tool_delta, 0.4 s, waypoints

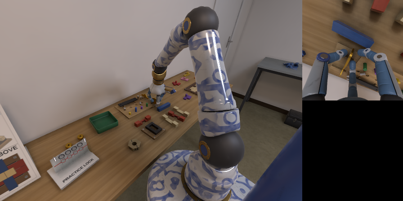R 57 493 765, 1 98 22, -79 14 -59, 30, tips 0 -24 147, 20 12 147, -20 12 146. Base. Camera 529, 3 54 84, 100 -5 0

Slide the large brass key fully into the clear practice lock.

R487501499482488492501t500500500i500500500m500500500 B500500500
